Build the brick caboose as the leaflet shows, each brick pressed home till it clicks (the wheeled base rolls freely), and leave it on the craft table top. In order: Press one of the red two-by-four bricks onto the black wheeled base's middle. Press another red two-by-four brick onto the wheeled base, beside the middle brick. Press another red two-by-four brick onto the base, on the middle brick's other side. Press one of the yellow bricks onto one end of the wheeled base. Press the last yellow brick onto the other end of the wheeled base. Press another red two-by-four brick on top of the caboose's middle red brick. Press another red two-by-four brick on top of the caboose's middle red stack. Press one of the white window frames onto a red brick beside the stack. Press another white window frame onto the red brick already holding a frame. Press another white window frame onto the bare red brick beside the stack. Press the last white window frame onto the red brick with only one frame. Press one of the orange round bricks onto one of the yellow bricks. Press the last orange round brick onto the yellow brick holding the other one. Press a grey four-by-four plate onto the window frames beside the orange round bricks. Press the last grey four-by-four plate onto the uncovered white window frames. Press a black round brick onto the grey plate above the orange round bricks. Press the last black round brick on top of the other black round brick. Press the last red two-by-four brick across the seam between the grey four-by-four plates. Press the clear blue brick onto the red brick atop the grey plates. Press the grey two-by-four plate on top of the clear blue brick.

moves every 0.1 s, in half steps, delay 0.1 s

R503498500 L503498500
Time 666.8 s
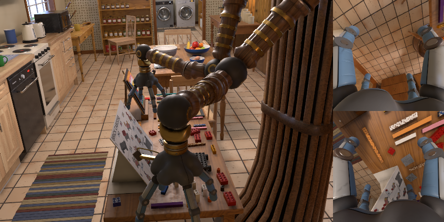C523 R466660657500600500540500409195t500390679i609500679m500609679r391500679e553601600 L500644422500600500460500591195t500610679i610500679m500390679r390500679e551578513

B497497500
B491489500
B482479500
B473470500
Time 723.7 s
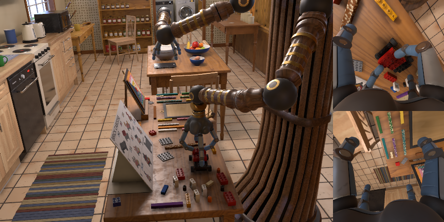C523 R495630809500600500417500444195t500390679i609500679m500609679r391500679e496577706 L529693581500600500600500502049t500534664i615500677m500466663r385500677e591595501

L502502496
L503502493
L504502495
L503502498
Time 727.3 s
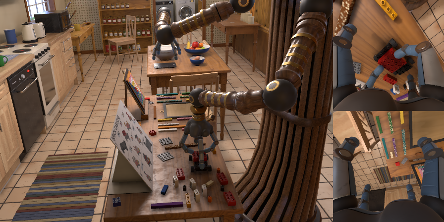C523 R495630809500600500417500444195t500390679i609500679m500609679r391500679e496577706 L529696580501600500600499502049t500534663i615500677m500466663r385500677e591596501

hold
L503506500
L503508500
L502512499
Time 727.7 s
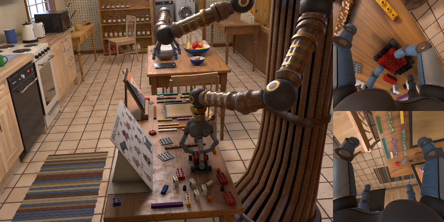C523 R495630809500600500417500444195t500390679i609500679m500609679r391500679e496577706 L529696580501600500600499502049t500534663i615500677m500466662r385500677e591597501

L503514498
L503518498
L503520498
L503522498
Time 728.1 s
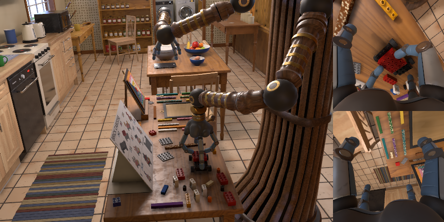C523 R495630809500600500417500444195t500390679i609500679m500609679r391500679e496577706 L529696580501600500600499502050t500535661i615500677m500465661r385500677e591597501

L503524498
L503528498
L503530498
L503530498
L503530498
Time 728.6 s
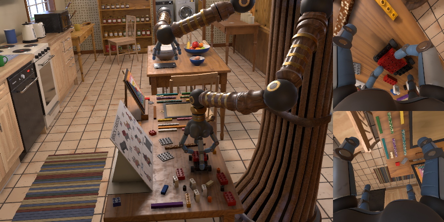C523 R495630809500600500417500444195t500390679i609500679m500609679r391500679e496577706 L529697580500600500600500502050t500535660i615500677m500465660r385500677e592597502

L503524498
L503514498
L503506498
L503500498
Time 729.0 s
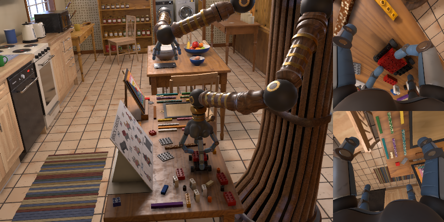C523 R495630809500600500417500444195t500390679i609500679m500609679r391500679e496577706 L529696580501600500600499502050t500535661i615500677m500466661r385500677e592597502

L503500498
hold
hold
L503502500
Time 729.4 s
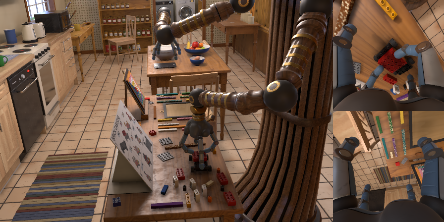C523 R495630809500600500417500444195t500390679i609500679m500609679r391500679e496577706 L529696580501600500600499502049t500534663i615500677m500466662r385500677e592597501

hold
hold
hold
L503506500
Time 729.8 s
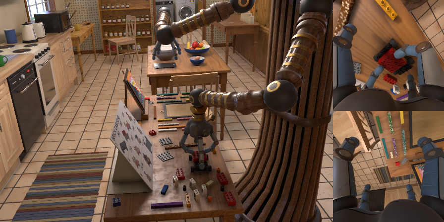C523 R495630809500600500417500444195t500390679i609500679m500609679r391500679e496577706 L529696580501600500600499502049t500534663i615500677m500466663r385500677e592597501

L503510500
L503512498e495500506
L503516498e495502506
L502520499e496506508
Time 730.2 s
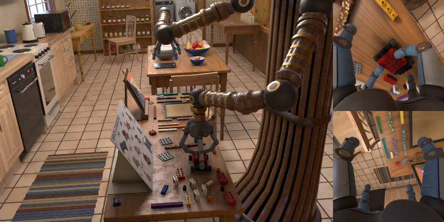C523 R495630809500600500417500444195t500390679i609500679m500609679r391500679e496577706 L529696580501600500600499502049t500534662i615500677m500466662r385500677e591596501

L503524498
L506524498
L510524498
hold
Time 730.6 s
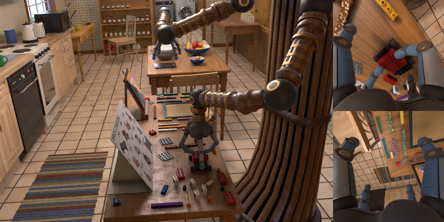C523 R495630809500600500417500444195t500390679i609500679m500609679r391500679e496577706 L529696580500600500600500502050t500534661i615500677m500465660r385500677e592597501

L508524497
L500524497
L496522498
L494522499
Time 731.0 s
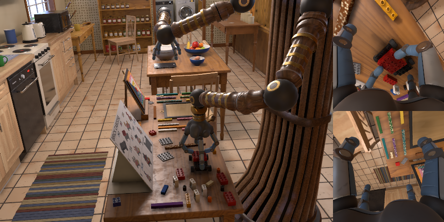C523 R495630809500600500417500444195t500390679i609500679m500609679r391500679e496577706 L529697580500600500600500502050t500535660i615500677m500465660r385500677e591597502

L498522497
L507522495
L512522496
L512522499
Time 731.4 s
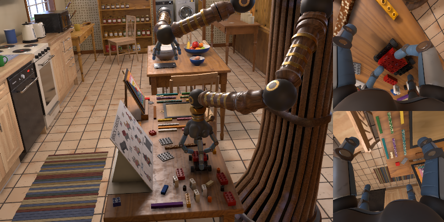C523 R495630809500600500417500444195t500390679i609500679m500609679r391500679e496577706 L529697580501600500600499502047t500534660i615500677m500467660r385500677e592597502

Lt500497502i505500498m500505501r495500498
L502524499i508500497r493500497
L496524498t500498501i509500496r492500496
Li506500497r493500497
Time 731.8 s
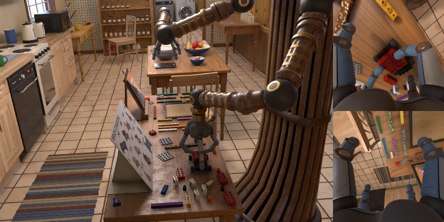C523 R495630809500600500417500444195t500390679i609500679m500609679r391500679e496577706 L529697580501600500600499502047t500533660i619500675m500467660r381500676e591597502

hold
L502528496i503500498r497500498
L505532497
L506532498
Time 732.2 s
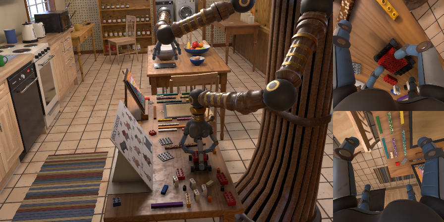C523 R495630809500600500417500444195t500390679i609500679m500609679r391500679e496577706 L529697580501600500600499502047t500535660i626500672m500468659r374500672e591597502

L506530498
L505522497
L505510497
L506504498
